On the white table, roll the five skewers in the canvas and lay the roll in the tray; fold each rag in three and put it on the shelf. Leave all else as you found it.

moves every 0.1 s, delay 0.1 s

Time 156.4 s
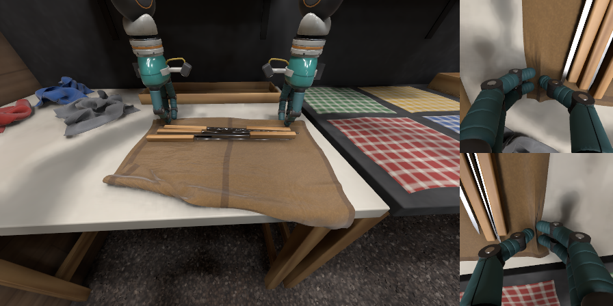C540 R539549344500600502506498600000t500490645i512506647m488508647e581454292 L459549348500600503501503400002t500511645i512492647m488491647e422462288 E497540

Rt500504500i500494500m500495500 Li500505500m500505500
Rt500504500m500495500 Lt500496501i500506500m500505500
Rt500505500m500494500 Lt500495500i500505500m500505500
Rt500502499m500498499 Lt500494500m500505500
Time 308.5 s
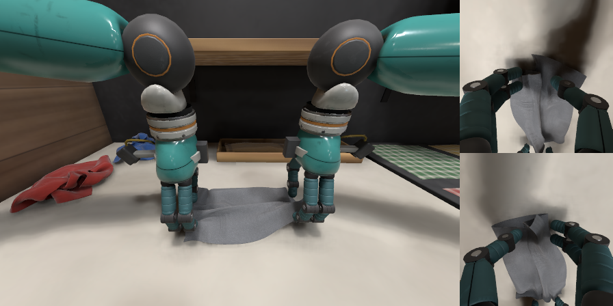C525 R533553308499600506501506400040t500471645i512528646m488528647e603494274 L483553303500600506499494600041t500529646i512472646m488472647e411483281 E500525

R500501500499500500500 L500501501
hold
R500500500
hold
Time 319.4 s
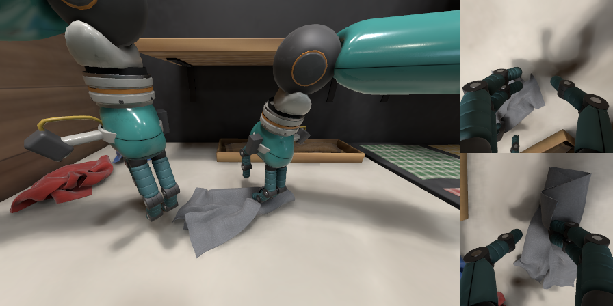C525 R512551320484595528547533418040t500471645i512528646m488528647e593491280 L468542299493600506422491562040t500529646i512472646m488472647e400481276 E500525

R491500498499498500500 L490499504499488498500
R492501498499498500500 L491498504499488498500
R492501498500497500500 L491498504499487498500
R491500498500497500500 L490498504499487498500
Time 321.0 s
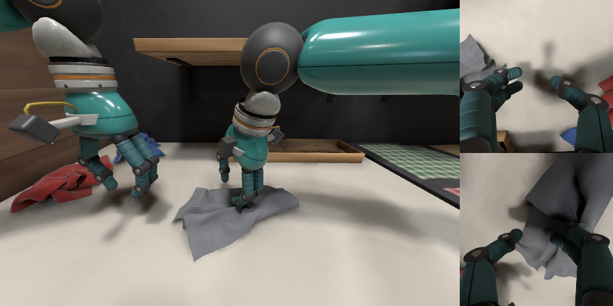C525 R502551317482595525555531423040t500471645i512528646m488528647e585492283 L457540303500600500401500516040t500529646i512472646m488472647e390480269 E500525

R501498500 L502500499500498500500t500495499i500503500m500504499
R501496499 L504501499500494500500t500498500i500502500m500502500
R502493499499500499500 L506501498500490500500t500494499i500504499m500505499
R503491499498500498500 L507502497500486500500t500501500i500501500m500500501
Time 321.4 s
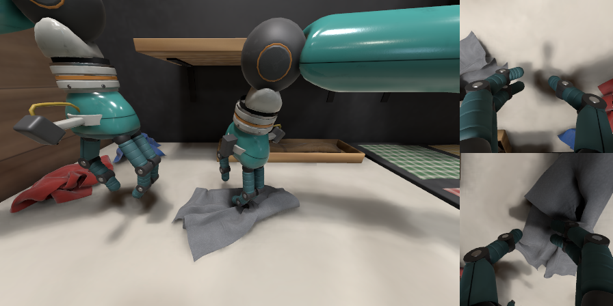C525 R502549316482595524555530422040t500471645i512528646m488528647e585491283 L458540303500600500400500508034t500525645i512475646m488475646e391481270 E500525

R503490499498500498500 L509502496500484500500m500499500e505500504
R503491498498500499500 L509502496500484500500i500499501
R504492499498500499500 L510502496500485500500m500499500
R505494500497499498500 L511503496500485500500
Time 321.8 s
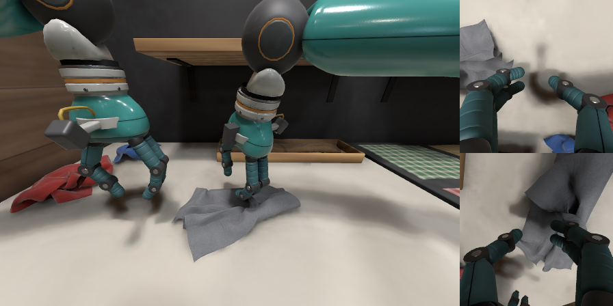C525 R504543315484596521556526421040t500471645i512528646m488528647e586486283 L462539301500600500401500484035t500527645i512475647m488475646e393479272 E500525

R506495502497499498500 L512502496500484500500
R507495502496499497500 L513502496500484499500
R507496502496498497500 L513502497500485499500
R507497502497498498500 L513503496500485500500
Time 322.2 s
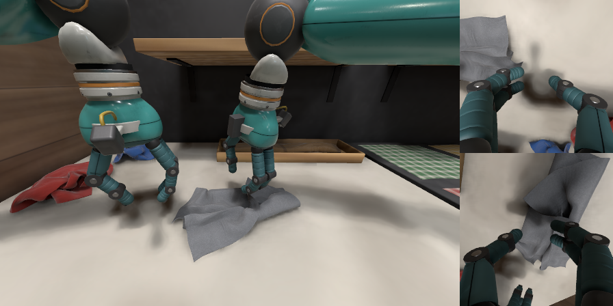C525 R507543316488598516559520422040t500471645i512528646m488528647e586486285 L468542299500600500408500461035t500527645i512475647m488475647e397484274 E500525

R507497502497499498500 L513503496500484500500
R507497503496499497500 L514502496500484500500
R507497503496498497500 L514502497500485500500
R507497502497498497500 L513503497500485500500
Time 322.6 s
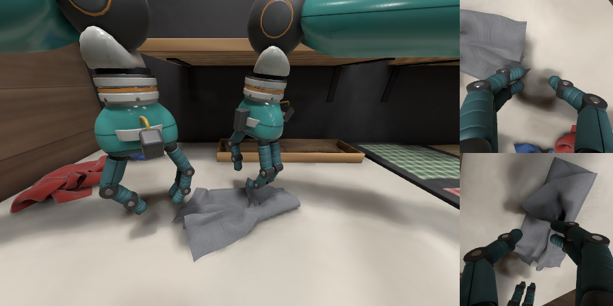C525 R510542318492599509562512422040t500471645i512528646m488528647e585484285 L475543298500600500422500438035t500527645i512475647m488475647e402487276 E500525

R506498503497499497500 L514504497500484500500
R506499503497499498500 L515505496500484499500
R505500503497499498500 L515506496500485499500
R504500503497499497500 L515505497501485499500
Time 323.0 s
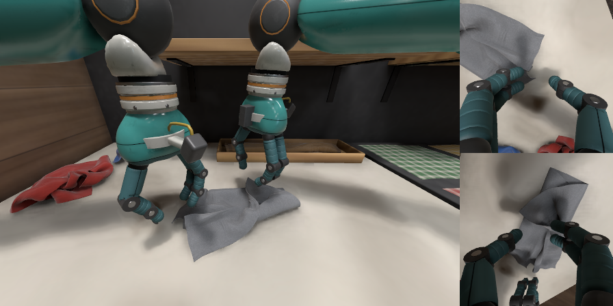C525 R513542319495600505563507423040t500471645i512528646m488528647e585483286 L481545296500600500439501421035t500527645i512475647m488475647e407490278 E500525

R504500503497499497500 L515505497501484500500
R504499503497499498500 L516506497500484500500
R504500503497499498500 L516506497500485499500
R504500503497499498500 L515506497501485499500
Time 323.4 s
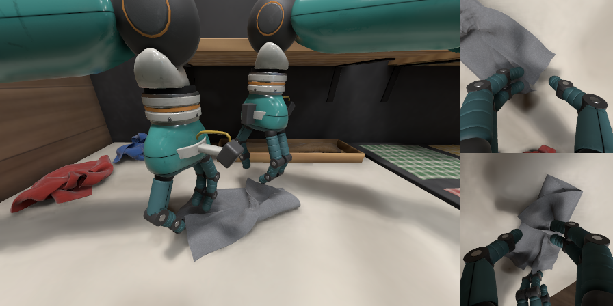C525 R514539319499600501564501423040t500471645i512528646m488528647e583480285 L487545295501600501456501410035t500527645i512475647m488475647e413491280 E500525

R503500501498499498500 L511504498501488500500
R502500501 L507503498500493500500
R501500501499500499500 L503501499500497500500
hold
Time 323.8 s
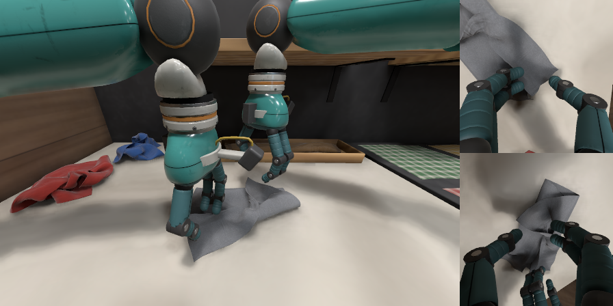C525 R516541320501600498565498424040t500471645i512528646m488528647e582481287 L491549294500600502469502405035t500527645i512475647m488475647e417496280 E500525

L500500500
hold
hold
R500501501 L499500500501502499500
R499502502 L498501500502505498500
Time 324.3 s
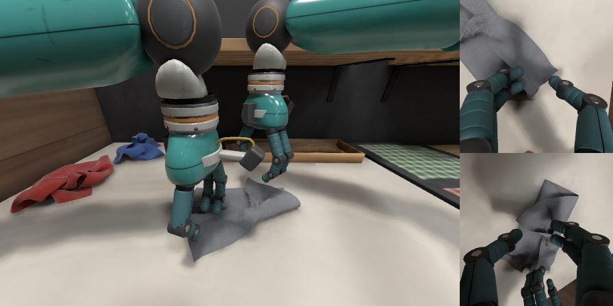C525 R516542321501600498565498424040t500471645i512528646m488528647e581481287 L491549294501600503466503406035t500527645i512475647m488475647e416496280 E500525

R499503503 L497501500504509497500
R499503504 L495501500505512497500e487495497
R498503504499500499500 L495501500505514497500
R498503505 L495500500506514496500
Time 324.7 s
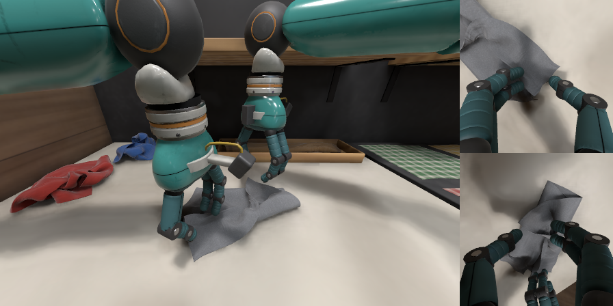C525 R515543322502600497565497424040t500471645i512528646m488528647e580482287 L489549294507599509450512414035t500527645i512475647m488475647e411494279 E500525

R498503505 L495501500506514496500
R499504504 L495501501505514496500
R499504504 L495501501505514496500
R498504505499500499500 L495501500506514496500
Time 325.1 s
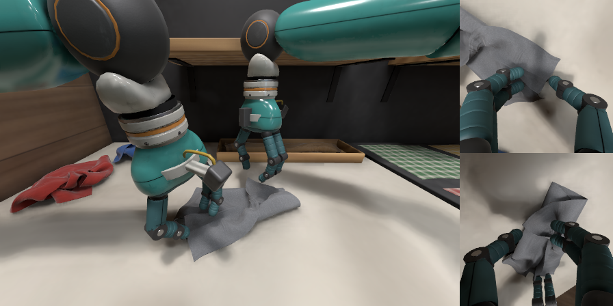C525 R514542324502600497565496424040t500471645i512528646m488528647e578480287 L487547294515598515436521426035t500527645i512475647m488475647e404492275 E500525

R498504504 L495502499506514496500
R499505503 L495503499505514496500
R499507502 L497505498504513495500
R499508502 L499506497504513494500
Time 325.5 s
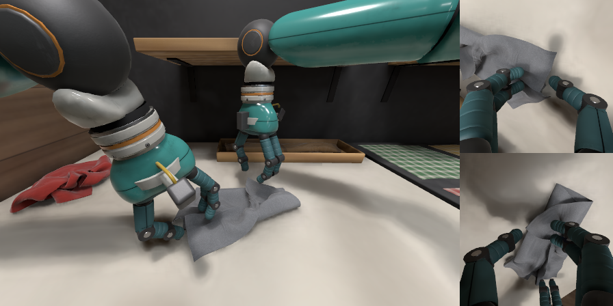C525 R514545325503600496565495424040t500471645i512528646m488528647e575481287 L486549294525595518424531443035t500527645i512475647m488475647e397492271 E500525

R499509501 L499506497504513494500
R500509500 L499506498504512494500
R500509500 L500506498503508496500
R500508500 L500505499
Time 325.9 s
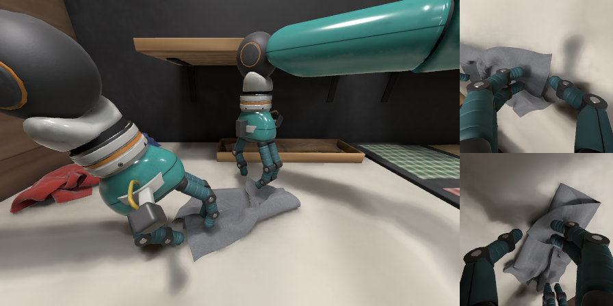C525 R513549325503600496565495424040t500471645i512528646m488528647e575483287 L486551293536591518418541459035t500527645i512475647m488475647e391493266 E500525

R501507500 L501504500500501499500
R501506500 L501504501
R501504499 L502503502
R501502498 L504501502
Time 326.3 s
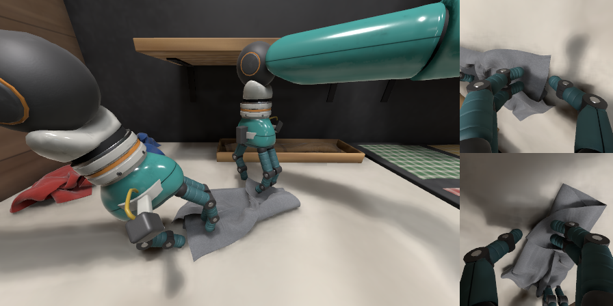C525 R514553326503600496565495424040t500471645i512528646m488528647e575487287 L486555294537591518418541459035t500526645i512475647m488475647e392496266 E500525

R502501497 L505501502t500500501
R503500497 L505501502
L504501502
R501500499 L503501502t500501501
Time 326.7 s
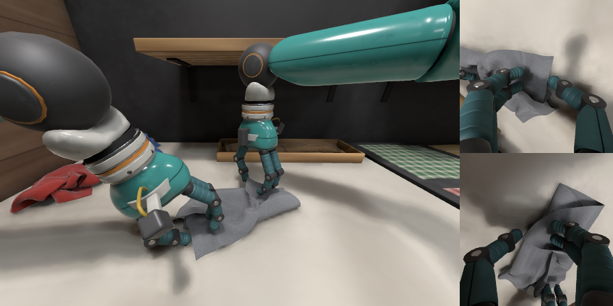C525 R515553325503600496565495424040t500471645i512528646m488528647e576487287 L488555294537591518418541459034t500525645i512475647m488475647e394497267 E500525

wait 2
Lt500502500
hold
Lt500503500
L500501500500501501500
L500501500499503503500
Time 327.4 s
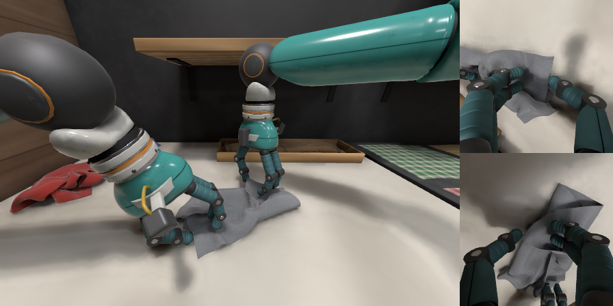C525 R515553324503600496565495424040t500471645i512528646m488528647e576487287 L489555295536591518418540460035t500526645i512475647m488475647e394497268 E500525

L501502500498506505500
L502502499498508506500t500503501
L501502499498508506500
L501502499498509507500
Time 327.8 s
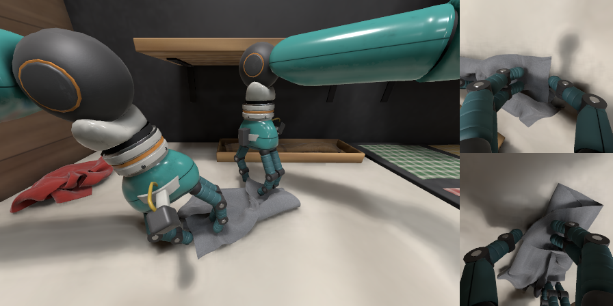C525 R515553324503600496565495424040t500471645i512528646m488528647e576487287 L489555294530595511411532468035t500526645i512475647m488475647e398495271 E500525

L501503499498509507500
L502503499498508507500
L502503500497506508500
L502504500497505509500t500504501
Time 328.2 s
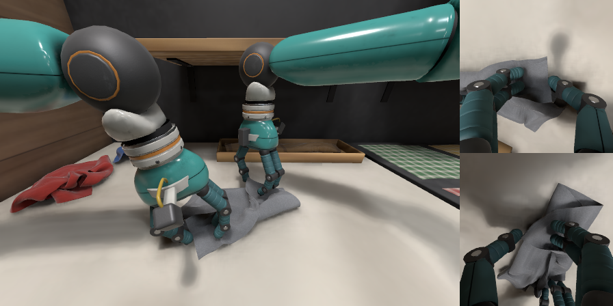C525 R515553324503600496565495424040t500471645i512528646m488528647e576487287 L490556294519598504404519479034t500526645i512475647m488475647e404492276 E500525

L502505500498503510500
L502505500498502511500
L502505500498501508500t500505502
L501504499499501505500
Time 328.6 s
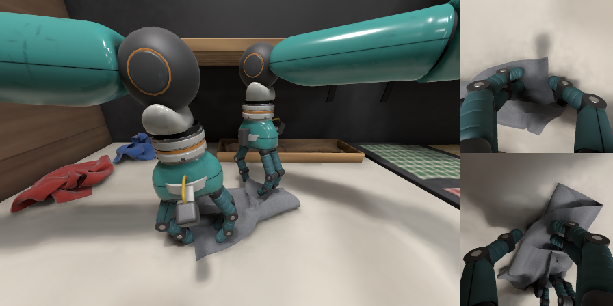C525 R515553324503600496565495424040t500471645i512528646m488528647e576487287 L490557294506600501402506481035t500526645i512475647m488475647e413491281 E500525

hold
L499504499500500501500
Lt500505501
hold
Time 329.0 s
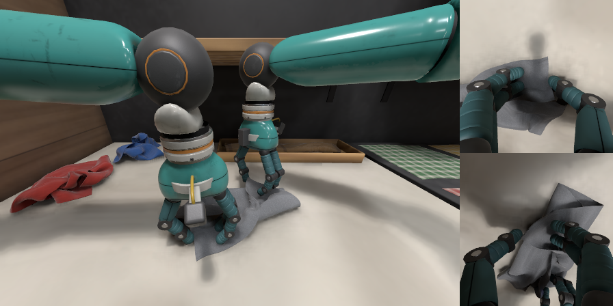C525 R515553324503600496565495424040t500471645i512528646m488528647e576487287 L491557294503600501402503482035t500526645i512475647m488475647e415491281 E500525

Rt500504500i500497500m500496500 Lt500498501i500505500m500504500
Ri500496500m500495500 Lt500496500i500506499m500505500
Rt500504500m500495500 Lt500495500
Rt500504500i500496500m500495500 Lt500495500i500506500m500505500
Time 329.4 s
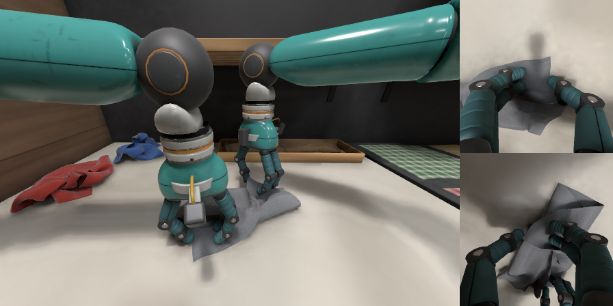C525 R515553324503600496565495424033t500475645i512525646m488524647e576487287 L490557294503600501402503482028t500524645i512479646m488478647e415490281 E500525

Rt500504500i500496500m500495500 Lt500495500m500505500
Rt500504500i500496500m500495500 Lt500495500i500504500m500505500
Rt500504500i500496500m500495500 Lt500495500i500505500m500505500
Rt500504500i500496500m500495500 Lt500495500i500505500m500505500
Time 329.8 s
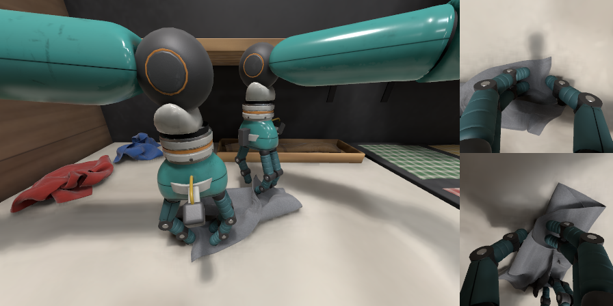C525 R515551324503600496565495424022t500480645i512520646m488518647e576485286 L490555293503600501402503482020t500521646i512485647m488484647e414488281 E500525

Rt500504500i500496500m500495500 Lt500494500i500505500m500505500
Rt500504500i500496500m500495500 Li500506500m500505500
Rt500504500i500496500m500495500 Lt500494500i500506500m500505500
Rt500504500i500496500m500495500 Lt500494500i500506500m500505500
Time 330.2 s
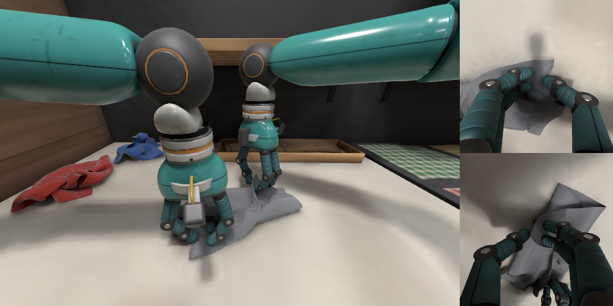C525 R515551324503600496565495424013t500484645i512516646m488513647e576485286 L490555293503600501402503482011t500517646i512490647m488489647e414488281 E500525

Rt500504500i500496500m500495500 Lt500494500i500506500m500505500
Rt500504501i500496501m500495500 Lt500494500i500506500m500505500
Rt500504501i500496501m500495500 Lt500494500i500506500m500506500
Rt500505500i500495500m500495500 Lt500494500i500505500m500506500
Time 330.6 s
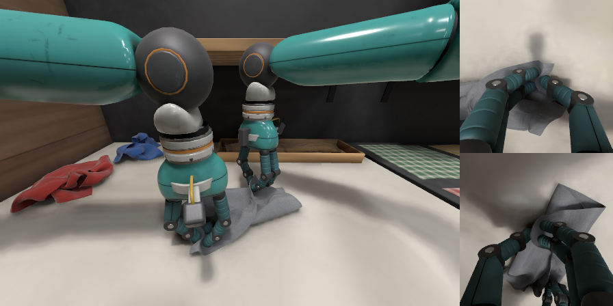C525 R515553324503600496565495424004t500489646i512512647m488507647e576487287 L490557293503600501402503482000t500512646i512496647m488494647e415490281 E500525

Rt500506500i500494500m500494500 Lt500493499m500506499
Rt500506500i500494500m500494500 Lt500494499m500505499
Rt500506500i500494500 Lt500487494i500510495m500510495
Rt500507499i500494500 Lt500478488i500517491m500516491
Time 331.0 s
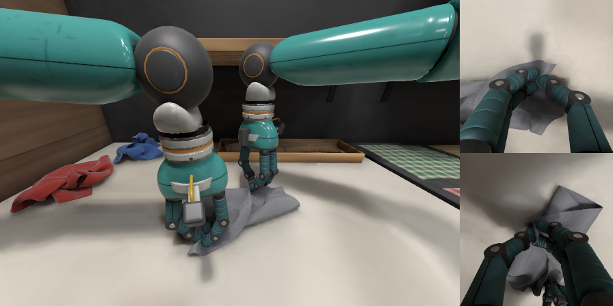C525 R515551324503600496565495424000t500493647i512506648m488505649e576485286 L490555293503600501402503482000t500510646i512498647m488498647e414488281 E500525

Rt500507497i500495498m500492497 Lt500472483i500522487m500522487
Rt500518491i500487494m500485493 Lm500520489
Rt500526484i500480489m500478488 L500503500
Rt500528482i500478488m500476486 Lt500474485
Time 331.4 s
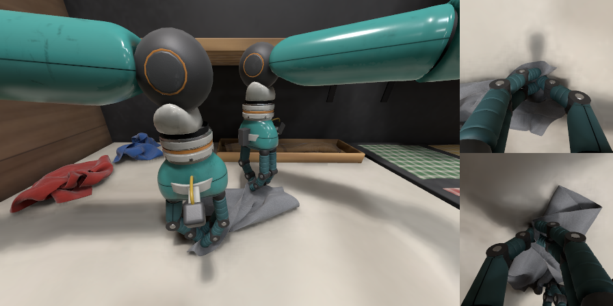C525 R515553324503600496565495424000t500495646i512504647m488503648e576487287 L490557293504600501402504482000t500509646i512499646m488499646e414491281 E500525

hold
Rm500477487
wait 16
R502499499500501500500 L500501500500497500500
R503497497500503500500 L499499501500494500500
R506494495501507501500 L498495501500490500500
R507492493501509501500 L497491502500486500500
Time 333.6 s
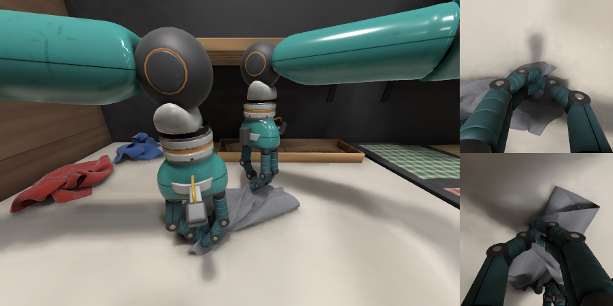C525 R516550323503600496562496422000t500495646i512504647m488503648e579485285 L490554293503600501403503476000t500508646i512499646m488499646e414488281 E500525

R508491492501509501500 L498490502500484500500
R508492492501509501500 L498490502500484500500
R509493492501510501500 L497491502500484500500e497494500
R509493490500510500500 L497492502500484500500
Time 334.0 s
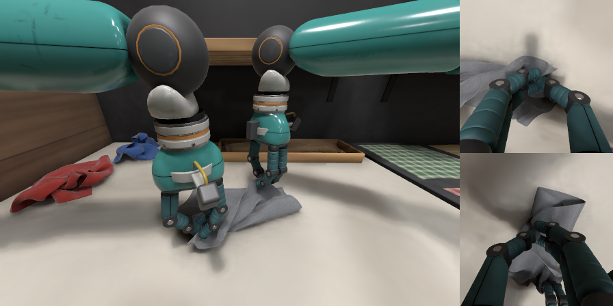C525 R519549320501600498551498414000t500496646i512504647m488503648e586486285 L489552295503600502411503454000t500508645i512499646m488499646e413489281 E500525

R509494489500509500500 L497493502499484500500
R509496489500509500500 L497495503499484501500
R509496488500510500500t500526484 L497495504499484501500
R509496488500509500500 L497495504499485501500
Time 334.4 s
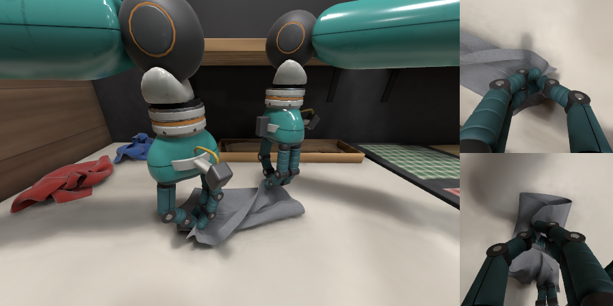C525 R524546315500600499536499407000t500496646i512504647m488503648e592485283 L487549296502600501427502431000t500508645i512499646m488499646e413488281 E500525

R509496488500509500500 L497495503499484501500
R509496488500509500500 L497495503499484501500
R509496488500510500500 L497495503499484500500
R508497488500509500500 L497496503500485500500
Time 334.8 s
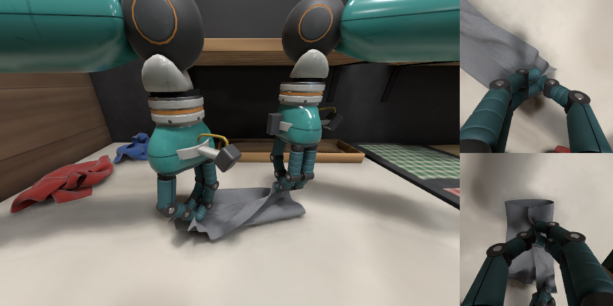C525 R528544310500600500522500402000t500496646i512504647m488503648e597485280 L486547297501600500446500416000t500508645i512499647m488499646e412488281 E500525

R508498488500508500500 L497498502500485501500i500521489
R508499488500508500500 L498498502500484500500
R507499488500508500500 L498498502500484500500
R506499488499508500500 L498498502500484500500
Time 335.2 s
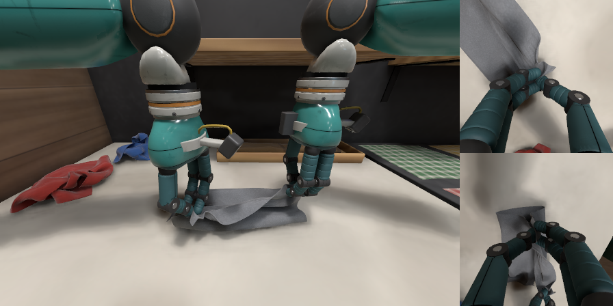C525 R531541304499600500511500401000t500496646i512504647m488503648e602483277 L485543298500600500465500407000t500508645i512499647m488500646e412486281 E500525

R507500487499508500500 L498499502500484500500
R507500488500507500500 L497499502500485500500
R506500491500505499500 L498499501500489500500
R504500494500504499500 L498499501500493501500
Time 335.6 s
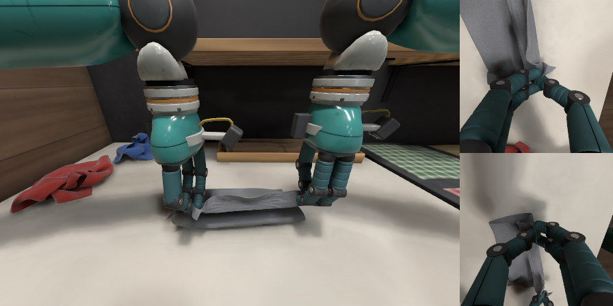C525 R533543300499600500500500400000t500496646i512504647m488503648e605485275 L485545299501600500487500401000t500508645i512499647m488500646e411489280 E500525

R503501497e503496499 L497500500499496501500
hold
hold
R502500501
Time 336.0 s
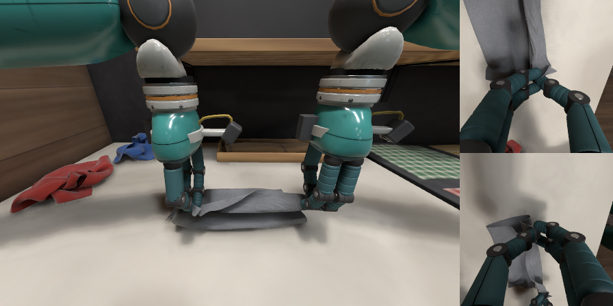C525 R534543298499600500498500400000t500496646i512504647m488503648e606484275 L484545299501600500492500400000t500508645i512499647m488500646e411489280 E500525

hold
hold
hold
R501499502500501499500 L498500502500498501500
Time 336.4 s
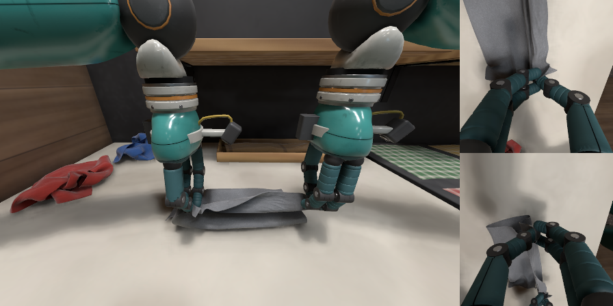C525 R534543298499600500498500400000t500496646i512504647m488503648e606484275 L484545299501600500492500400000t500508645i512499647m488500646e411489280 E500525

R501497504500503499500 L498498503500494501500e499496501
R500494507500506500500 L498496504500490501500
R499493510500508500500 L498495505500486500500
R498494511500508499500 L498495506500484500500
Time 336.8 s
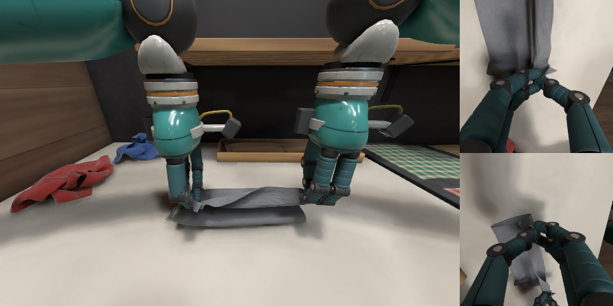C525 R533541301499600500490500401000t500496646i512504647m488503648e605483276 L484543301501600500507500400000t500508645i512499647m488500646e412488281 E500525

R498495511499508499500 L497497507500484501500
R499498511500508500500 L498499508500485501500
R500501511500507500500 L499500509500485500500
R500502511500507499500 L499502509500484500500
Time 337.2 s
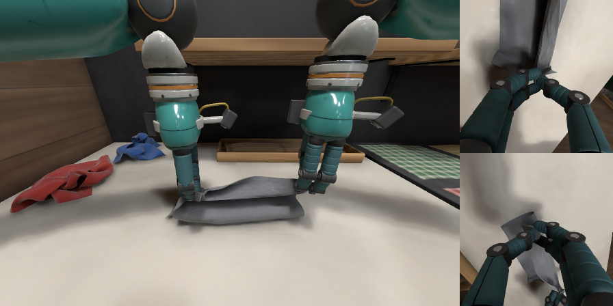C525 R532537305499600499478499403000t500496646i512504647m488502648e603481276 L484540304500600500530500405000t500508645i512499647m488501646e412486281 E500525

R499502512500507499500 L498502509500484500500
R499503512500507500500 L498502509500484500500
R499503512500507500500 L498503509500484501500
R500503512500507500500 L498503509500484501500
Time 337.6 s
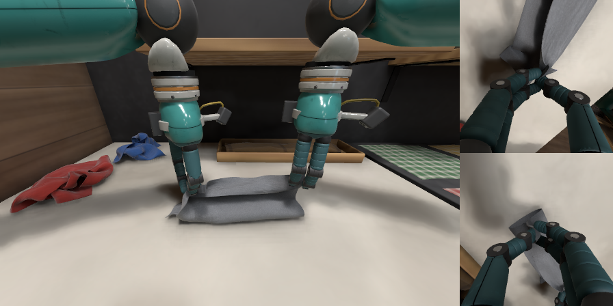C525 R532539310499600499466499406000t500496646i512504647m488502648e600481278 L483541308500600500555500417000t500508645i512499647m488501646e413487281 E500525

R500504511501507500500 L499503509500484500500
R499505511501507499500 L499504508500484500500
R499506510500507499500 L498505507500484500500e501500500
R499507510500507500500 L498506507500485500500
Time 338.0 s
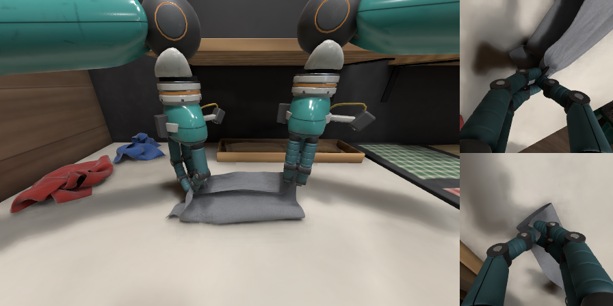C525 R531543315500600499457499410000t500496646i512504647m488502648e598485280 L483545312500600500574500433000t500508645i512499647m488502645e414490281 E500525

R500509509500507500500 L498506507500485500500
R500510508500508500500 L499508506500484500500
R500509509500508500500 L498508506500484500500
R499509509500508500500 L498508506500484500500
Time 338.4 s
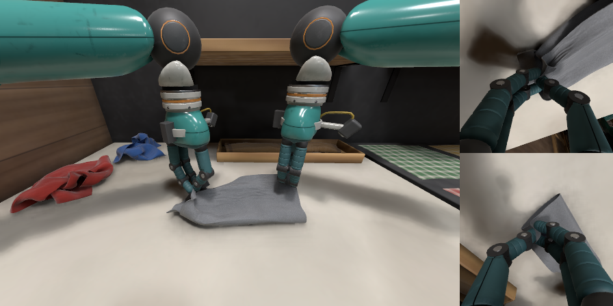C525 R531547319499600499447499415000t500496646i512504647m488502648e596487280 L482548315501600500588499452000t500508645i512499647m488502645e415492281 E500525

R499510508500507499500 L499508506500484500500
R500512508501507499500 L499510506500485501500
R500512507501507500500 L498510505500488501500
R500510505500506500500 L498509503500491500500
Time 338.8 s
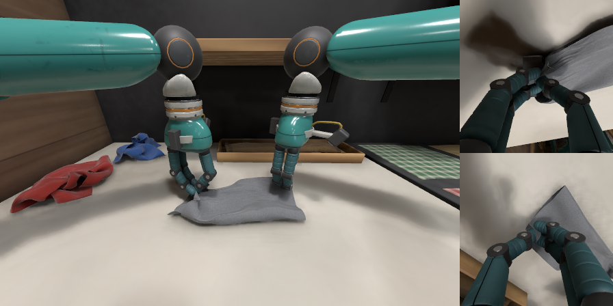C525 R530550321499600499438499422000t500497646i512504647m488502648e593487280 L482550317500600500596500471000t500508645i512499647m488502645e416493280 E500525

R500507504500504500500 L499506502500494500500
R500504503 L499503501
hold
hold
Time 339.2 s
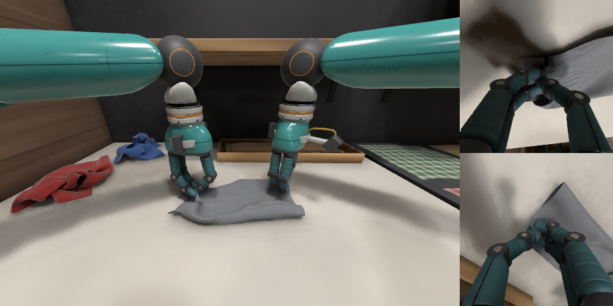C525 R530551322499600499436499423000t500497646i512504647m488502648e592488280 L482551317500600500597500475000t500508645i512499647m488502645e417494280 E500525

hold
R501501500t500521486i500483490m500482489 L499501499t500479487i500517490m500512492
R501501499t500504495i500498496m500498496 Lt500494495i500500497m500496498
Rt500483499i500516499m500516498 L499501499t500513500i500485500m500482501
R501500499t500479500i500519500m500519499 Lt500517501i500479500m500476502
Rt500475502i500522501m500524500 Lt500522501i500477500m500474502
